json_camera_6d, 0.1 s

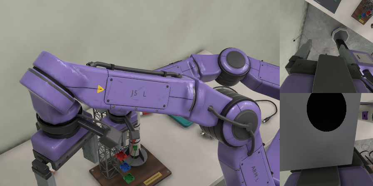R -61 151 1218, -4 71 70, 78 -42 47, 7. L -121 143 709, 1 76 65, 57 -54 62, 94. Camera 1132, -1 -76 -65
{"right": {"position": [-0.061, 0.151, 1.218], "rotation": [-0.627, -0.566, 0.535, 0.778, -0.418, 0.469], "gripper": 0.007}, "left": {"position": [-0.121, 0.143, 0.709], "rotation": [-0.823, -0.365, 0.436, 0.568, -0.541, 0.620], "gripper": 0.094}}

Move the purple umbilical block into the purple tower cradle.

{"right": {"position": [-0.062, 0.151, 1.218], "rotation": [-0.627, -0.565, 0.536, 0.778, -0.419, 0.468], "gripper": 0.022}, "left": {"position": [-0.121, 0.143, 0.710], "rotation": [-0.823, -0.364, 0.436, 0.568, -0.541, 0.621], "gripper": 0.094}}
